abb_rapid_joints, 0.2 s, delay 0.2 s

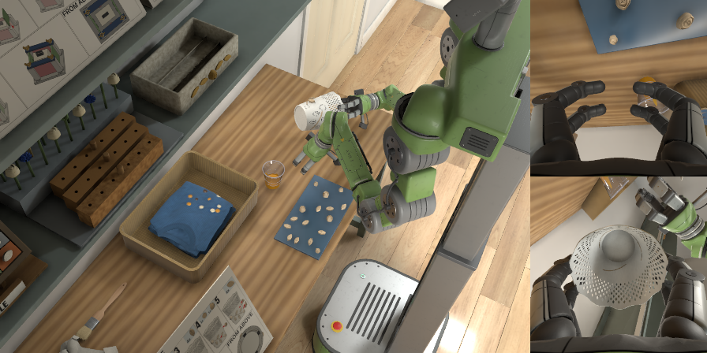R joints 50 -3 24 39 141 -136 -122, 437 -247 161, 57 81 14, -70 39 59, 112, tips 18 -65 147, 18 63 147, -18 64 147, -18 -63 147. L joints -40 -13 26 90 24 -105 -29, 425 -42 106, 33 -7 -94, 19 98 0, 34, tips 18 25 131, 18 -25 131, -18 -25 131, -18 25 131. Torso joints 838. Base. Camera -22 1138 1606, 28 -55 -78, -87 -49 3
T_ROB_R: MoveAbsJ [49.8,-3.4,24.0,39.1,140.6,-135.6,-121.6], vmax, fine, tool0;
T_ROB_R: g_MoveTo 112.2;
T_ROB_R: Set_thumb [18.4,-64.7,147.0];
T_ROB_R: Set_index [18.4,63.4,147.2];
T_ROB_R: Set_middle [-18.4,63.5,147.2];
T_ROB_R: Set_ring [-18.4,-62.5,147.2];
T_ROB_L: MoveAbsJ [-40.3,-12.6,26.2,90.3,23.7,-104.8,-28.6], vmax, fine, tool0;
T_ROB_L: g_MoveTo 33.9;
T_ROB_L: Set_thumb [18.4,25.0,130.5];
T_ROB_L: Set_index [18.4,-24.9,130.7];
T_ROB_L: Set_middle [-18.4,-25.0,130.7];
T_ROB_L: Set_ring [-18.4,24.9,130.8];
Set_torso [838.2];
Set_base [0.0,0.0,0.0];

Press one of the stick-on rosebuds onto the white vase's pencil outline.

T_ROB_R: MoveAbsJ [49.7,-3.4,24.0,39.2,140.5,-135.5,-121.9], vmax, fine, tool0;
T_ROB_R: g_MoveTo 97.0;
T_ROB_R: Set_thumb [17.6,-36.8,150.0];
T_ROB_R: Set_index [19.4,19.8,148.2];
T_ROB_R: Set_middle [-17.4,23.4,148.2];
T_ROB_R: Set_ring [-17.4,-25.4,148.3];
T_ROB_L: MoveAbsJ [-44.0,-12.3,19.8,85.4,16.1,-90.5,-30.2], vmax, fine, tool0;
T_ROB_L: Set_thumb [18.4,24.9,130.5];
T_ROB_L: Set_index [18.4,-24.8,130.7];
T_ROB_L: Set_middle [-18.4,-24.6,130.6];
T_ROB_L: Set_ring [-18.4,25.0,130.7];
Set_base [-0.1,0.0,0.0];
